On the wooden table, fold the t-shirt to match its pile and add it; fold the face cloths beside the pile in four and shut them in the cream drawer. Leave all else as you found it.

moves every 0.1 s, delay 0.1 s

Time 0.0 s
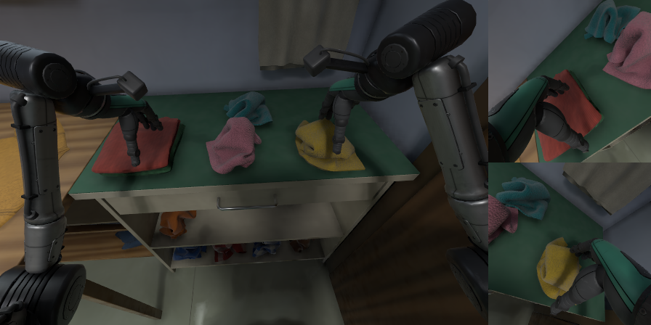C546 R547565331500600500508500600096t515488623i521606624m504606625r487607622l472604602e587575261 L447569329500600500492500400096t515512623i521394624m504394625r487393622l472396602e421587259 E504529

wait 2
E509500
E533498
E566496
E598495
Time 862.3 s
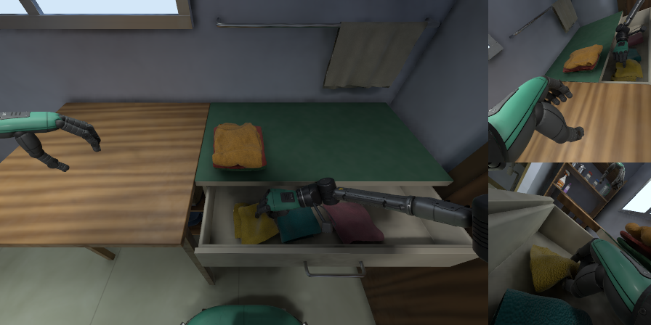C549 R518651319454589499411454498007t515532624i516565626m506544571r490540563l478540557e599566272 L408581322526597500427520435060t515491625i521416625m504416625r487416621l472413609e374526226 E500541

R503495500
R503495500l500500501
R503495500
R503495500r500500501
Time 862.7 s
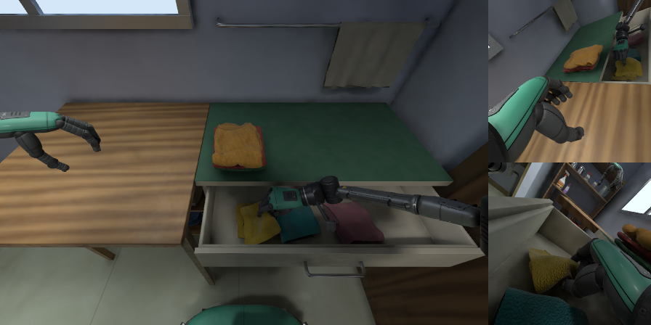C549 R520649319454589499411454498007t515532624i516566626m506543572r491540564l479540558e601565272 L408581322526597500427520435060t515491625i521416625m504416625r487416621l472413609e374526226 E500541

R503495499m500500501
R502494499
R502494500
R502494501
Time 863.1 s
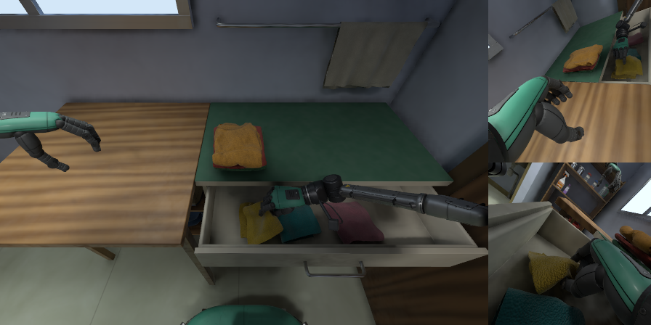C549 R521647319454589499411454498007t515532624i516566626m506543573r491540565l479540559e603564271 L408581322526597500427520435060t515491625i521416625m504416625r487416621l472413609e374526226 E500541

R502494500
R501494499
R501494499
R501494500
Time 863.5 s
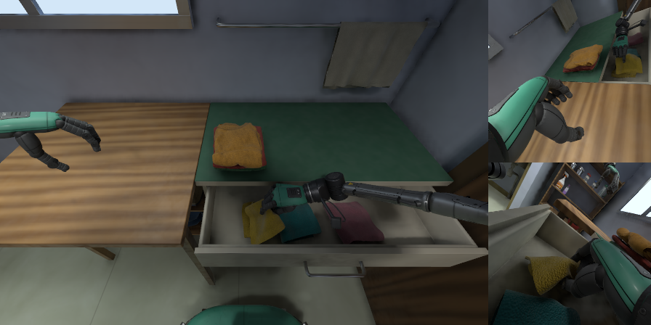C549 R522644319454589499411454498007t515532624i516566626m506543573r491540565l479540559e604562271 L408581322526597500427520435060t515491625i521416625m504416625r487416621l472413609e374526226 E500541

R501494500
hold
hold
hold
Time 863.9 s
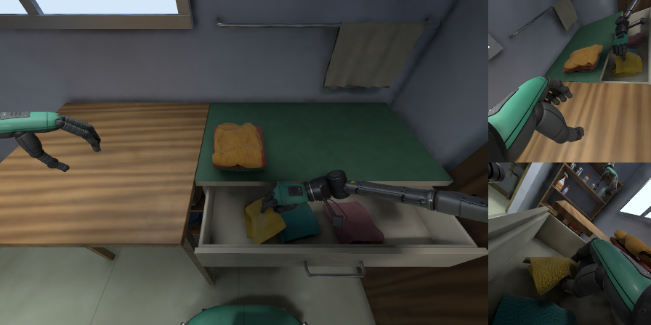C549 R522642319454589499411454498007t515532624i516566626m506543573r491540565l479540559e605561271 L408581322526597500427520435060t515491625i521416625m504416625r487416621l472413609e374526226 E500541

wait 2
Rt501507498i501492498
Rt502519493i503480493m500500498r499501498l500500498
Rt503530487i505470487m500500497r500500497
Rt504532484i506468484m500500497l501500497
Rm500500497r500500497
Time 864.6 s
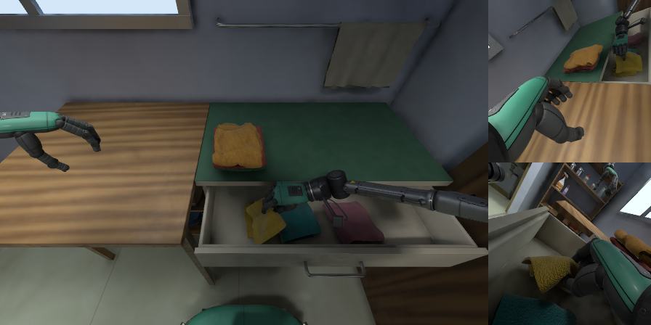C549 R522642319454589499411454498000t516536623i516560624m506543571r490541563l479540557e605561271 L408581322526597500427520435060t515491625i521416625m504416625r487416621l472413609e374526226 E500541

Rt504531485m500500497r500500497l501501498
Rm500500497l500500498
Rt504531485m500500497r500500497l500500498
Rt504532484i506469484m500500497l500500498
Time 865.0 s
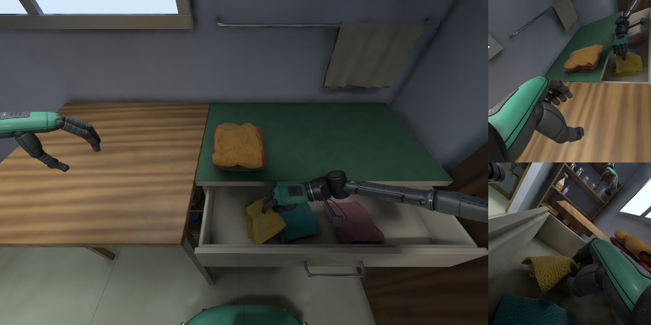C549 R522642319454589499411454498000t516538623i516560624m506543567r490540560l479540554e605561271 L408581322526597500427520435060t515491625i521416625m504416625r487416621l472413609e374526226 E500541

Rr500501498l500501498
Rm500501498r500501498l500501498
hold
R500497500r499501499l500501499
R498492500m500501499
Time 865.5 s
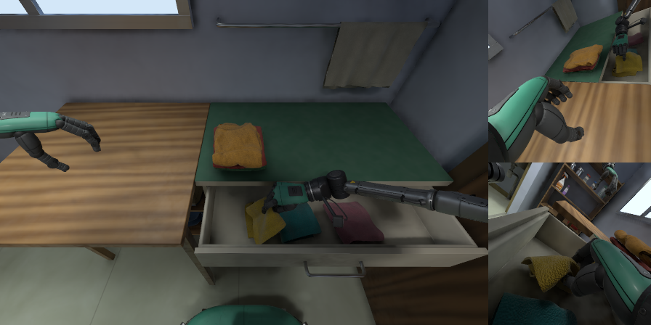C549 R522642319454589499411454498000t516538623i516560624m507544564r491541557l479541552e605561271 L408581322526597500427520435060t515491625i521416625m504416625r487416621l472413609e374526226 E500541

R495487500500501502500r499501499
R492484499499501503500r500502499e503492501
R491483498499500503500
R490483498500500503500
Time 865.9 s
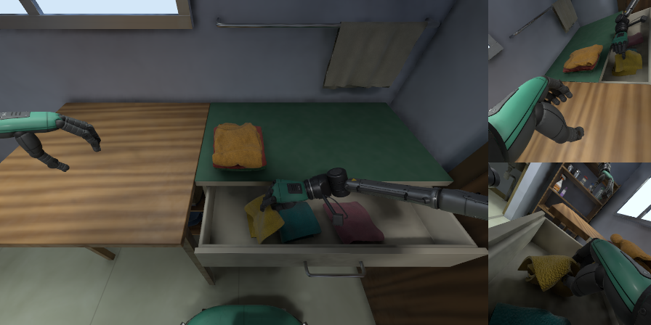C549 R520638319452588500412452499000t516538623i516560625m507545563r490542556l478542551e606559271 L408581322526597500427520435060t515491625i521416625m504416625r487416621l472413609e374526226 E500541

R489485498500501503500
R487486498500501503500
R486487497500501504500
R484487496500501504500
